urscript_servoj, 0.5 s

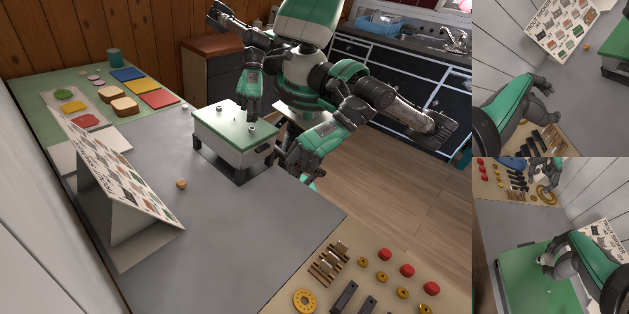R joints 134 14 -95 97 99 -59 38, 447 147 226, -1 -1 -100, 64 77 -1, 24, tips 15 26 124, 24 64 125, 6 65 125, -10 43 56, -22 41 51. L joints 108 89 -68 106 96 -79 3, 485 406 230, 0 0 -100, -97 26 0, 45, tips 15 -17 124, 24 -77 125, 6 -76 126, -10 -40 66, -21 -39 60. Torso joints 174. Base. Camera 905 668 638, -47 -60 -65, -82 57 7
servoj([2.3345, 0.2404, -1.6621, 1.6990, 1.7263, -1.0280, 0.6655]) # right
rq_move(192) # right
set_thumb([0.015, 0.026, 0.124]) # right
set_index([0.024, 0.064, 0.125]) # right
set_middle([0.006, 0.065, 0.125]) # right
set_ring([-0.010, 0.043, 0.056]) # right
set_little([-0.022, 0.041, 0.051]) # right
servoj([1.8783, 1.5601, -1.1903, 1.8550, 1.6720, -1.3780, 0.0576]) # left
rq_move(137) # left
set_thumb([0.015, -0.017, 0.124]) # left
set_index([0.024, -0.077, 0.125]) # left
set_middle([0.006, -0.076, 0.126]) # left
set_ring([-0.010, -0.040, 0.066]) # left
set_little([-0.021, -0.039, 0.060]) # left
set_torso([0.174])
set_base([0.000, 0.000, 0.0000])

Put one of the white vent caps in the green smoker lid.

servoj([2.3111, 0.2284, -1.6855, 1.7152, 1.6793, -0.9939, 0.7008]) # right
rq_move(230) # right
set_thumb([0.016, 0.046, 0.118]) # right
set_index([0.022, 0.055, 0.122]) # right
set_middle([0.006, 0.054, 0.121]) # right
set_ring([-0.010, 0.044, 0.055]) # right
set_little([-0.021, 0.041, 0.052]) # right
servoj([1.8786, 1.5611, -1.1899, 1.8551, 1.6737, -1.3778, 0.0573]) # left
set_index([0.023, -0.077, 0.125]) # left
set_base([0.000, 0.000, 0.0001])
